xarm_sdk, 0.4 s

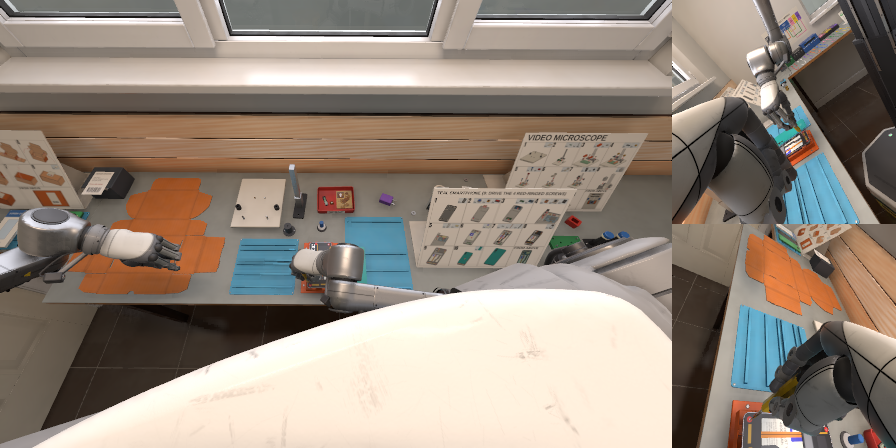R 363 -10 121, 0 1 -100, 69 72 1, 4, tips 17 42 133, 26 62 135, 7 63 135, -11 36 73. L 451 302 240, -9 -29 -95, 30 91 -30, 0, tips 23 -48 87, 19 -50 134, 6 -47 80, -11 -44 71. Base. Head -18 60. Camera 116 -18 838, 47 -16 -87, -31 -95 0
right.set_servo_cartesian([363.2, -9.9, 120.7, 179.3, -0.3, 136.3])
right.set_gripper_position(31)
right.move_thumb(17.3, 42.3, 132.6)
right.move_index(25.6, 62.0, 134.8)
right.move_middle(6.9, 62.5, 134.5)
right.move_ring(-10.5, 35.7, 72.8)
left.set_servo_cartesian([451.5, 301.7, 240.5, -162.6, 0.1, 161.9])
left.set_gripper_position(0)
left.move_thumb(22.5, -47.8, 86.5)
left.move_index(18.8, -50.4, 134.1)
left.move_middle(6.2, -46.7, 79.9)
left.move_ring(-10.7, -43.5, 71.1)
base.move(0.0, 0.0, 0.0)
head.move(-18.1, 59.9)

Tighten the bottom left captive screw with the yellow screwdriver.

right.set_servo_cartesian([362.8, -11.1, 120.9, 178.7, -1.6, 186.4])
right.set_gripper_position(0)
right.move_thumb(20.8, 60.6, 125.3)
right.move_index(23.9, 52.4, 131.5)
right.move_middle(6.4, 52.6, 129.9)
left.set_servo_cartesian([452.0, 301.5, 240.1, -162.6, 0.1, 161.9])
left.move_thumb(23.0, -47.8, 86.6)
left.move_index(17.6, -51.3, 134.4)
left.move_middle(6.2, -46.7, 79.8)
left.move_ring(-10.6, -43.5, 71.0)
head.move(-17.9, 59.9)
